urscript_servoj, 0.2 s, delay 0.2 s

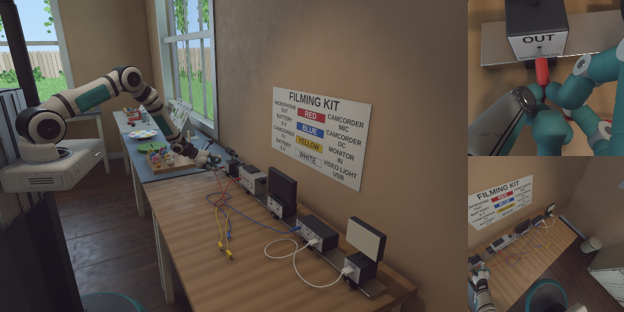R joints -48 63 87 59 -30 112, 633 471 58, 76 19 -62, -34 -69 -63, 21, tips 0 24 109, 26 -8 108, 6 3 141, 16 -19 81, -9 -5 142. Torso joints 738. Base. Camera 625 -966 649, 6 94 -34, 100 -7 -2
servoj([-0.8335, 1.1068, 1.5177, 1.0223, -0.5309, 1.9505])
rq_move(221)
set_thumb([0.000, 0.024, 0.109])
set_index([0.026, -0.008, 0.108])
set_middle([0.006, 0.003, 0.141])
set_ring([0.016, -0.019, 0.081])
set_little([-0.009, -0.005, 0.142])
set_torso([0.738])
set_base([0.000, 0.000, 0.0000])

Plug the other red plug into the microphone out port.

servoj([-0.8269, 1.1181, 1.4837, 1.0483, -0.5163, 1.9144])
rq_move(218)
set_thumb([0.000, 0.028, 0.100])
set_middle([-0.005, -0.007, 0.130])
set_ring([0.013, -0.017, 0.093])
set_little([0.005, 0.003, 0.132])
